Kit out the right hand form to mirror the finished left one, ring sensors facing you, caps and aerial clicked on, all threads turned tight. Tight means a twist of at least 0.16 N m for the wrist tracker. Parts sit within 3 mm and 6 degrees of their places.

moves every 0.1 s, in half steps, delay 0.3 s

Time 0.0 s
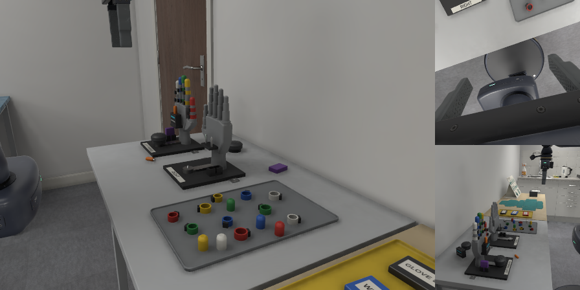C518 R452504413500600500542500409110e372436389

hold
B502500504
B508500513
B516499526
B523499538
B530499549
B535500559
B540500567
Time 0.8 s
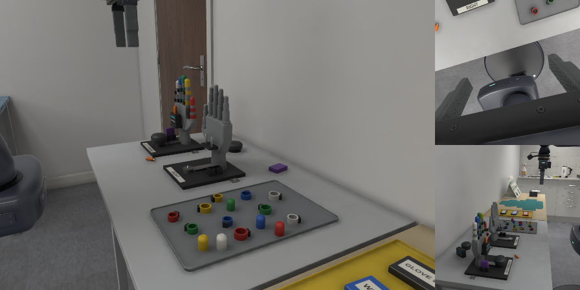C518 R453504418500600500546500411110e375436391

B543500571
B545500574
R500500500 B546500576
B544500575
B542500571
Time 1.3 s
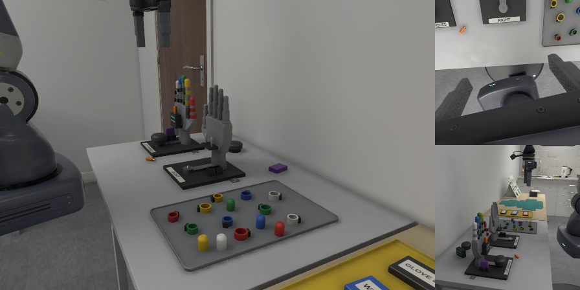C518 R462504450500600500567500426110e391436403

B539500565
B533500555
B527500545
B520500534
B513499522
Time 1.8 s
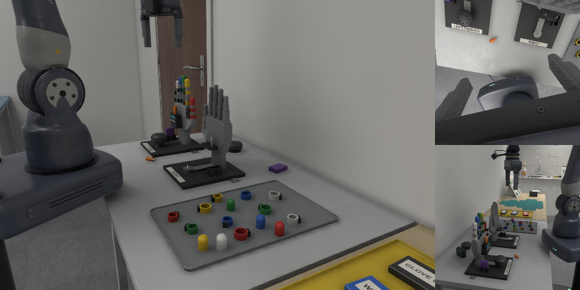C518 R461504485500600500584500446110e405436421

hold
hold
hold
hold
hold
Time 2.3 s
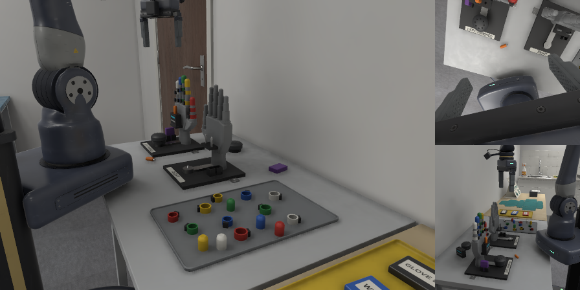C518 R458504497500600500588500453110e409436429

R523500491500500500460
R548500483500500500460
R573510474500500500460
R588522469500500500460
R596534466500500500460
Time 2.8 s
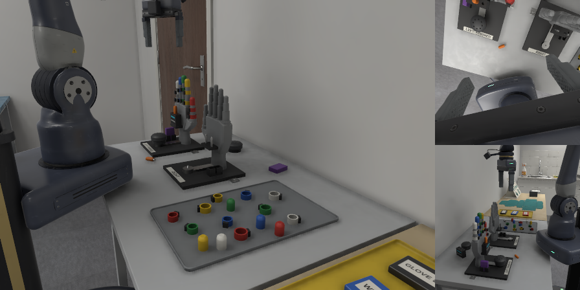C518 R462504495500600500588500453100e409436430

R596542466500500500468
R592548467500502497500
R592554467503504494500
R588558469504508493500
R583560470504510493500
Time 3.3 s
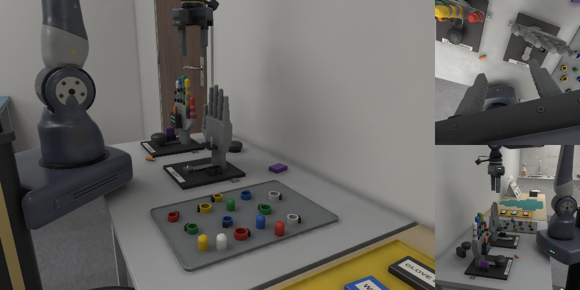C518 R485512487499600500588501453055e418436438

R583564470506512492500
R579566472507512490500
R579570472508514491500
R575572473508514491500
R571576474510514490500
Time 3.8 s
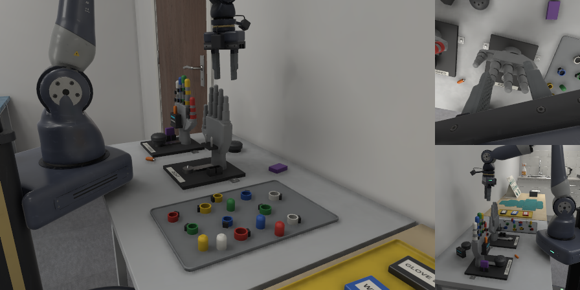C518 R509528479505600505584498446046e433439443

R569578476510514490500
R566584476510516490500
R561586479510514493500
R555588481510514493500
R551590483508512491500
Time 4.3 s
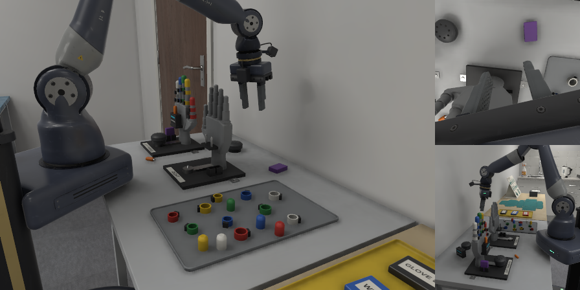C518 R529549472514598512576497435046e451445445

R541596484508510491500
R533596487508510494500
R521582493506508497500
R508562497503506497500
R501534499
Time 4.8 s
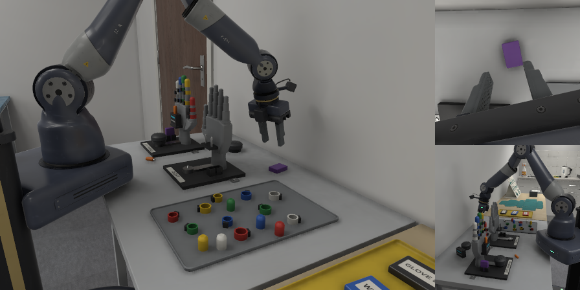C518 R542571467521596518569499427046e470457444

R500516500501500499500
R500504500501500499500
hold
hold
hold
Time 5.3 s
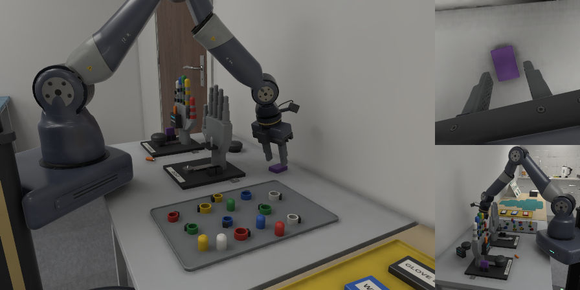C518 R545586466523595520566500424046e478466445

hold
hold
R497496500
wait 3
R500512503500502500500
R503524506500504500500
R501532504500504500500
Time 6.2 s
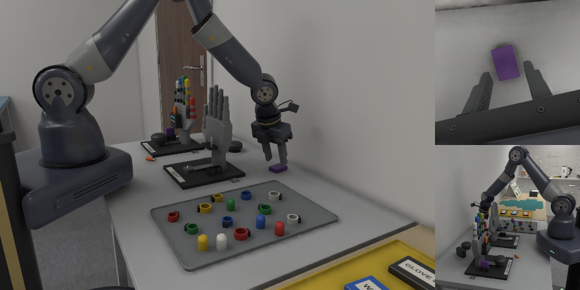C518 R545586466523595520565500424046e478465445

R499530501
R497518500
R500506500500500500480
R500502500
hold
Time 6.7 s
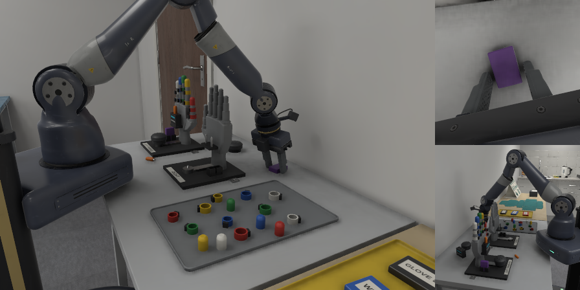C518 R545592467524595519564500423046e481469446

hold
R497500500
R493492499503502503500
R484480496510508507500
R469466483523522520500
R453460473534534534500
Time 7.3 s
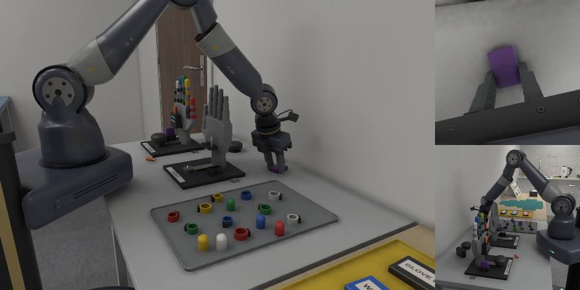C518 R545592467524595519564500423033e482470446

R450462470540540542500
R456468470541540547500
R460474472537538548500
R462478473534536551500
R460480475531534557500
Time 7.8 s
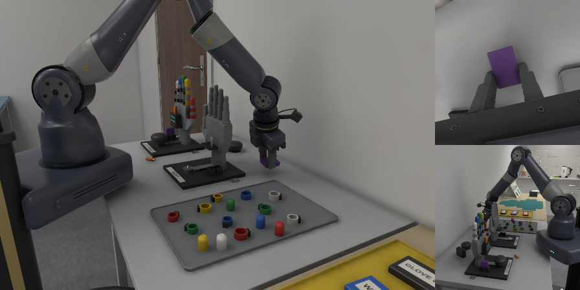C518 R536585462509592537540531414033e479465437

R462480476530532558500
R460482477527532561500
R459484476526528562500
R459484479523524562500
R455486483521522566500
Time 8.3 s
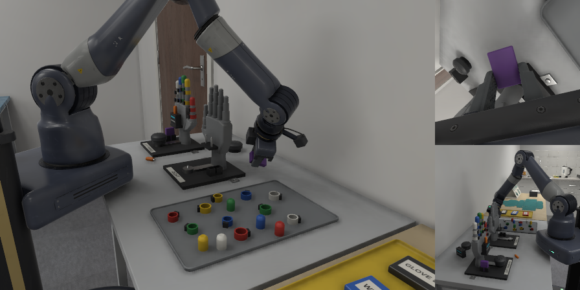C518 R526579455484574565487564424033e483470424

R452486486520518568500
R448488490520514568500
R442492499517510568500
R439496507514506568500
R445500516511504557500
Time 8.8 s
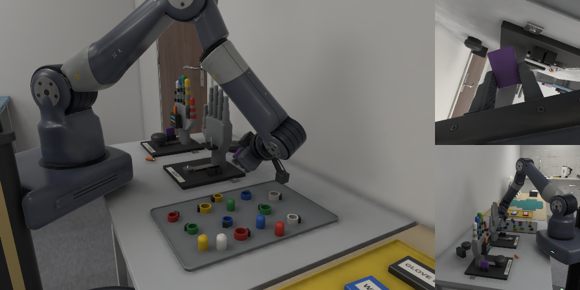C518 R514575450465542584434552446033e488481413

R455504520509502542500
R473504516504500524500
R486502509501498510500
hold
R497500503500500500500
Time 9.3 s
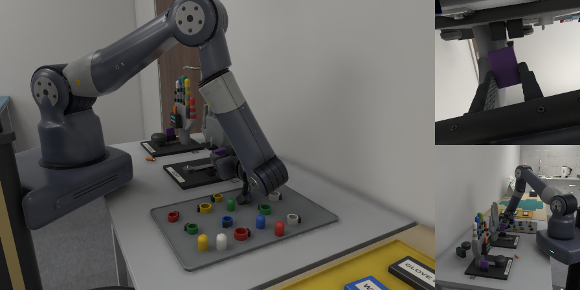C518 R501574452457512589412516455033e493492409

R499498501
hold
R500500500
R497506500
R496510501503502500500
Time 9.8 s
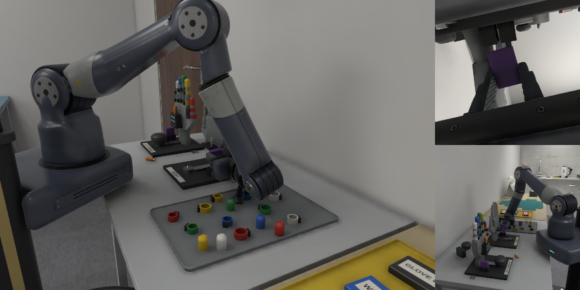C518 R499574453455507589411510455033e493493410

R496508501
R497506500500500500500
R497504497496500499500
R496502496493500499500
R496500499487500499500
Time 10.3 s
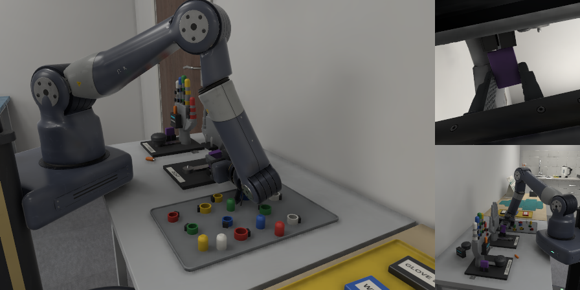C518 R498576453456506590411511456033e494495409

R497500500480500500500
R497502503477498500500
R497502503476498499500
R499504504476500499500
R500508506479500499500
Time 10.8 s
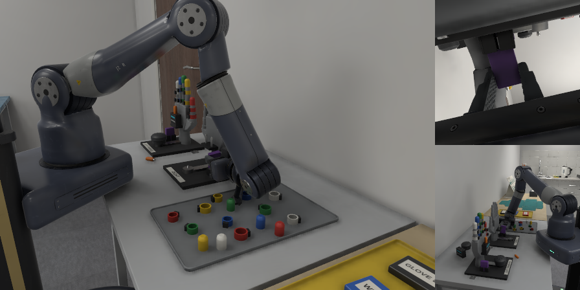C518 R498577453457512589411509456033e492491410

R499516504487500499500
R500522503494500500500
R500518500
R499510501
R499504501
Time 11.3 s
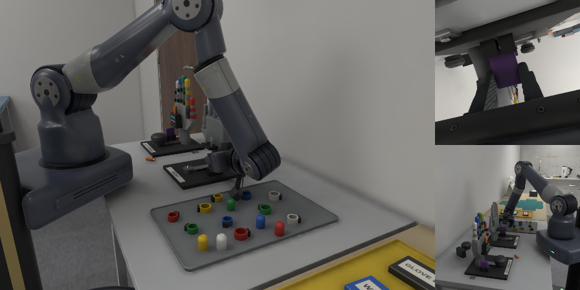C518 R498578455456530585411501454033e490485413

hold
hold
R499500501500500500510
R499500501500500500507
hold
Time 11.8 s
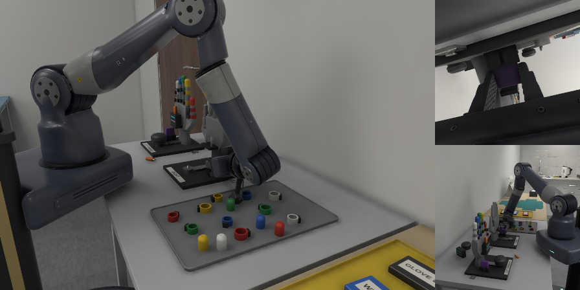C518 R498582455456531585411500454033e491487413

hold
R500498497
R510494479500500497500
R525490466500498489500
R552482479499490467500
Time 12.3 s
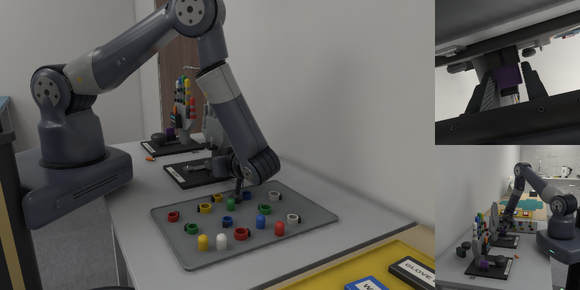C518 R498582455456530585411500454040e492487413

R574476506498480448532
R576478537497472435500
R565486559494470432500
R552488569494466432500
R543490568494460435500
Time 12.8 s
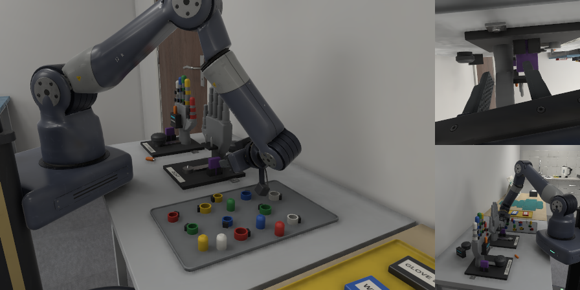C518 R509578451458541581417519447044e490484414

R537492565493456436500
R533494566490454439500
R527496566490452445500
R523496568489448446500
R519498569486446449500
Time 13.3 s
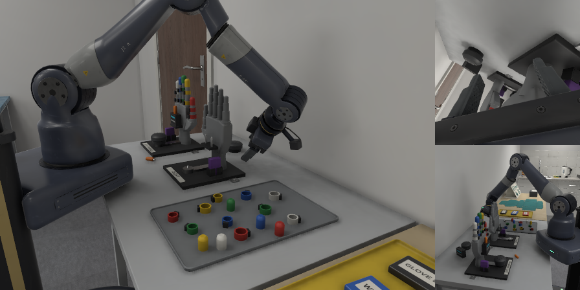C518 R523576468466569564466555424072e486474431

R516498569484444453500
R511500574484440456500
R504502575482438459500
R496506578479438465500
R483510579477436469500
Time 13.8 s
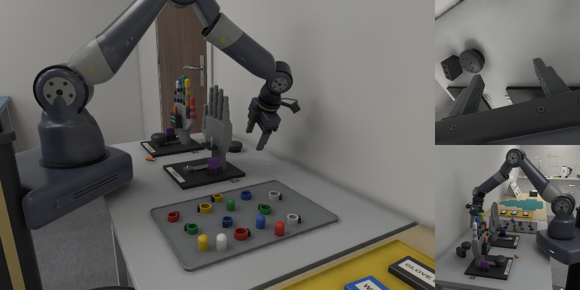C518 R530575489480590538540543419072e480469448

R462516578476436473500
R446518571476440476500
R445518550480454483500
R449514528486468492500
R467508513493484496500
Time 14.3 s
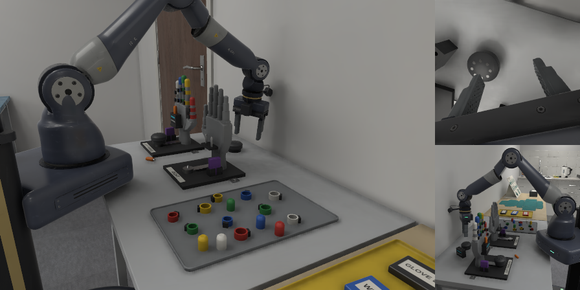C518 R525578510494599510588510454072e473469468

R484504504499494499500
hold
R499498499500500500500
hold
R499498499
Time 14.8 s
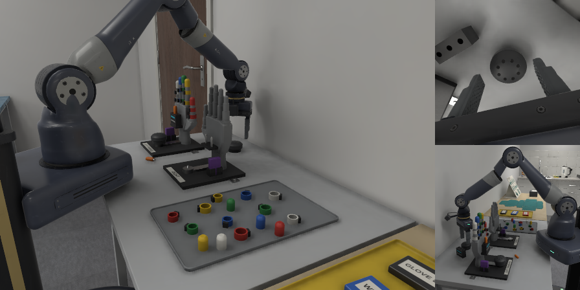C518 R516581516500600500597500474072e466468476

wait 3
R500500497
hold
hold
R499498499
hold
R500506497
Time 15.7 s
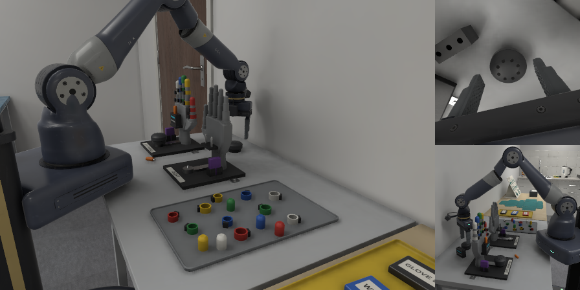C518 R516581516500600500597500474072e466468476

R499522496500502500500
R497536494
R499540496
R500532497
R499518499
R500506500500500500480
hold
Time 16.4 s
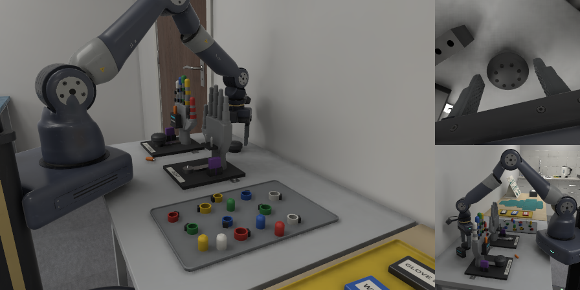C518 R516588515500600500596500473072e469471477

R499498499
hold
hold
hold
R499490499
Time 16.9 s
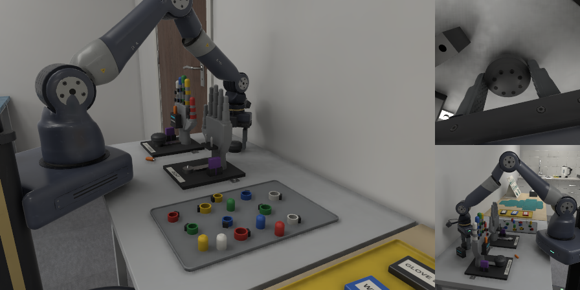C518 R516591515500600500596500473057e470473478

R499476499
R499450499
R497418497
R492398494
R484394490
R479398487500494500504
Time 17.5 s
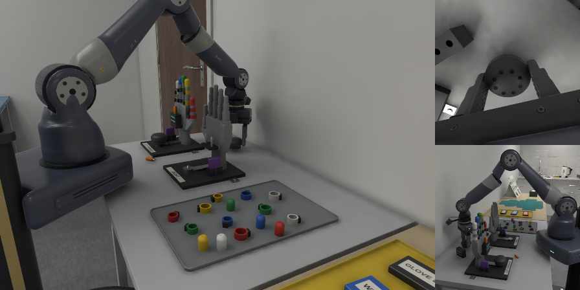C518 R516587515500600500596500473057e468470477

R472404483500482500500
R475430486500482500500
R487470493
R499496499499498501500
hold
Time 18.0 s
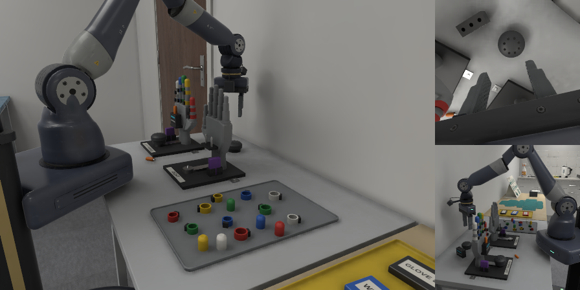C518 R511558513500600500598500479052e456455468

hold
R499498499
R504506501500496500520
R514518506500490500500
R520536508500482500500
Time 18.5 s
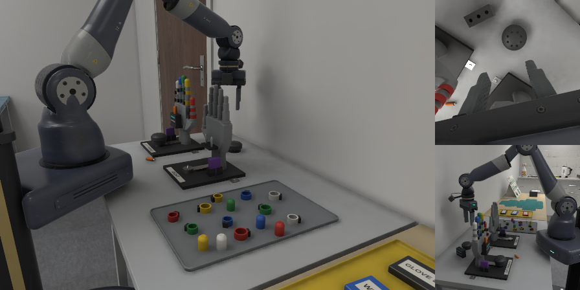C518 R510555512500600500598500483052e454454467

R518556507500472500500
R513568504501466499500
R508572503501464499500
R506568503500468500500
R504558501500476500500
